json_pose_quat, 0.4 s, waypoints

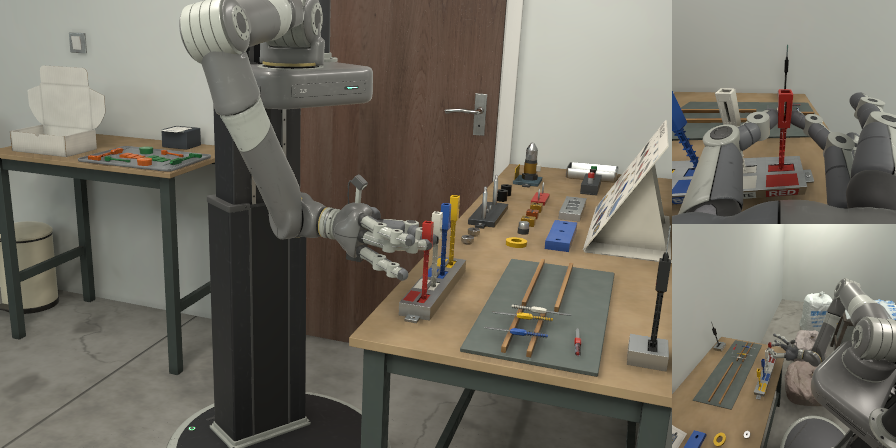R 543 -12 128, 88 47 -3, 47 -88 0, 11, tips 0 -19 175, 30 94 176, 0 16 177, -30 105 172. Base. Camera 1550 -913 556, -79 55 -28, 57 82 2
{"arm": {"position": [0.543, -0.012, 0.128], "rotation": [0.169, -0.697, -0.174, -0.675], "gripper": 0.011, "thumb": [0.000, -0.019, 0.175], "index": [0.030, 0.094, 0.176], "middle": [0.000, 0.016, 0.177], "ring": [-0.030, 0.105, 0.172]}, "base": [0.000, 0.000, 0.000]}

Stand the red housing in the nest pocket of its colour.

{"arm": {"position": [0.543, -0.012, 0.127], "rotation": [0.169, -0.698, -0.173, -0.674], "gripper": 0.028, "thumb": [0.000, -0.028, 0.175], "index": [0.030, 0.108, 0.169], "middle": [0.000, 0.025, 0.178], "ring": [-0.030, 0.113, 0.167]}}
